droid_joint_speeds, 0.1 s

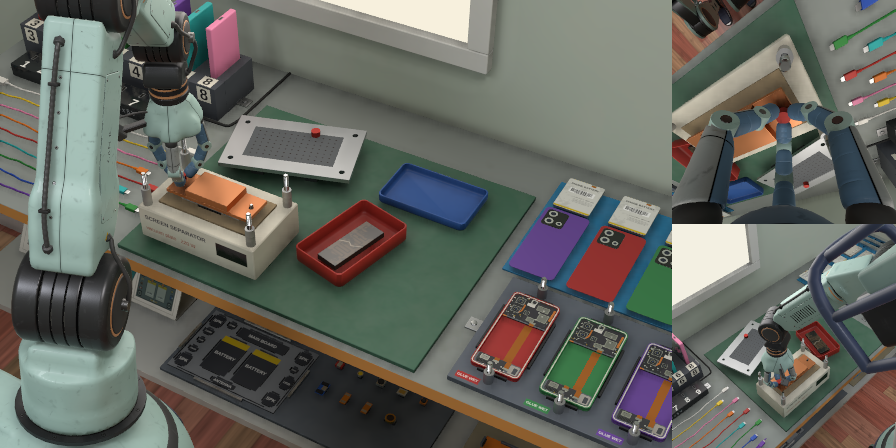R joints -23 12 118 -6 42 -4, 362 159 112, 1 0 -100, 86 51 0, 12, tips 0 -14 146, 12 6 146, -12 7 146. Torso joints 236. Base. Camera -679 -787 1222, 63 40 -66, 52 -85 -2

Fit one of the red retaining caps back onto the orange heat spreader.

[0.00, 0.01, 0.00, 0.00, -0.01, 0.00, 1.00, 0.000, 0.000, 0.000, 0.000, 0.000, 0.000, 0.000, 0.000, 0.000, 0.000, 0.000, 0.000, 0.00]
